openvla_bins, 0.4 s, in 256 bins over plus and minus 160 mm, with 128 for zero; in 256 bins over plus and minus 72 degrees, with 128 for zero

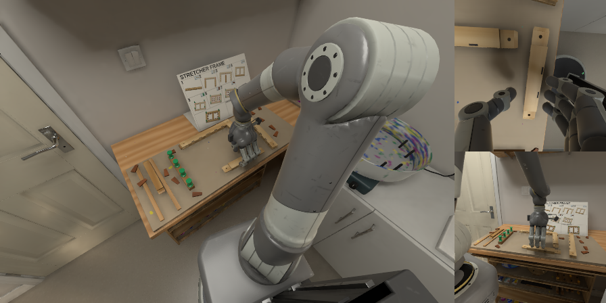R 62 9 791, 3 64 76, 59 61 -53, 54, tips 0 -40 176, 30 38 178, 0 38 178, -30 38 178. Camera 692, 0 -63 -78

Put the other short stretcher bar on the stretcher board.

128 132 124 128 132 133 91 128 128 128 128 128 128 128 128 128 128 128 128
